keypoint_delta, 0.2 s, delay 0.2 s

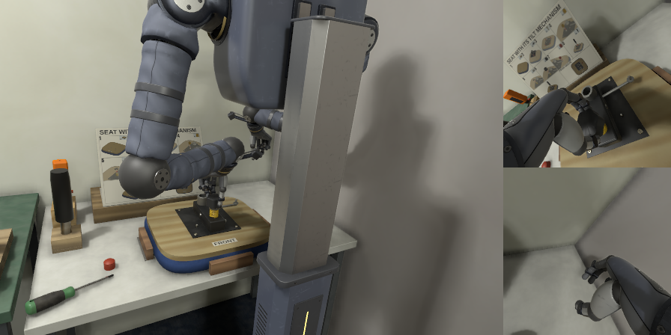R 51 368 1286, 0 100 0, 45 0 89, 41, tips 15 19 124, 24 75 125, 6 75 125, -10 40 66, -22 39 59. L -84 423 928, 0 100 0, 57 0 -82, 45, tips 16 -15 124, 24 -75 126, 6 -76 125, -10 -40 58, -22 -41 53. Base. Camera 589, 3 31 95, 100 -8 0

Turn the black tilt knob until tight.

R499500500503501505499501497t500501500m500500500r500500499l500500500 L501500501452501505549501494t503459486i498520494m499521492r500498498l500499498 B500500500
